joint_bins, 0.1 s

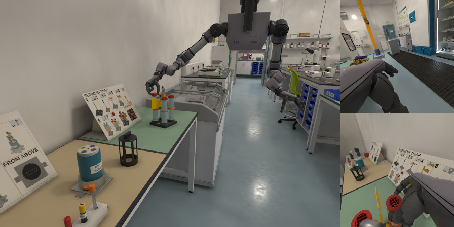R joints -9 50 90 32 -36 78, 497 -570 1021, 44 38 -81, 58 -81 -7, 23, tips 15 19 124, 23 70 125, 5 45 63, -12 43 56, -28 40 50. L joints -29 4 122 134 67 -82, 325 315 931, 44 12 -89, -16 -96 -21, 96, tips 15 12 123, 26 -105 124, 5 -106 125, -16 -106 122, -40 -102 103. Torso joints 629. Base. Camera 1740 -61 1284, -91 -29 -29, -30 95 0

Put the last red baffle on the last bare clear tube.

128 128 128 128 128 128 21 128 128 128 128 128 128 128 128 128 128 128 128 128 128 128 128 128 128 128 128 128 255 128 128 128 128 128 128 128 128 128 128 128 128 128 128 128 128 128 128 128
